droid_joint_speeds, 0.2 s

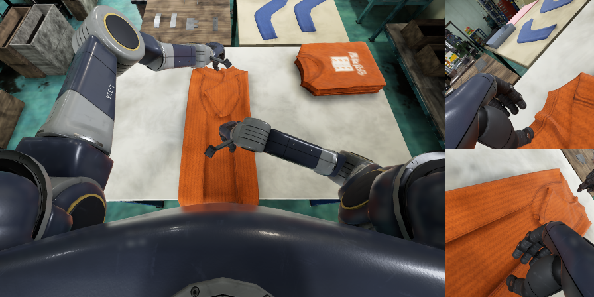R joints 43 36 -104 120 15 -87 48, 325 -22 879, -14 -7 -99, 89 43 -16, 25, tips 15 27 124, 21 67 125, 4 67 125, -12 68 122, -28 70 109. L joints -2 84 -147 39 61 -5 80, 729 16 867, 24 -10 -97, -90 36 -26, 28, tips 15 -25 125, 21 -69 126, 4 -68 125, -13 -69 122, -27 -71 109. Torso joints 623. Base. Head 0 69. Camera 90 0 1458, 36 0 -93, 0 -100 0

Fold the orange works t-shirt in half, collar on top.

[-0.17, 0.24, 0.63, -0.10, 0.36, -0.02, -0.21, 0.69, 0.000, -0.008, 0.000, 0.000, 0.008, -0.001, 0.000, 0.008, 0.000, 0.000, 0.006, 0.000, 0.003, 0.006, 0.000, 0.30, 0.11, 0.48, 0.16, 2.13, -0.27, -2.58, 0.67, 0.001, 0.006, -0.001, 0.000, -0.008, 0.000, 0.000, -0.006, 0.000, 0.000, -0.007, 0.000, -0.002, -0.006, 0.000, -0.073, 0.000, 0.000, 0.00, 0.00, 0.00]
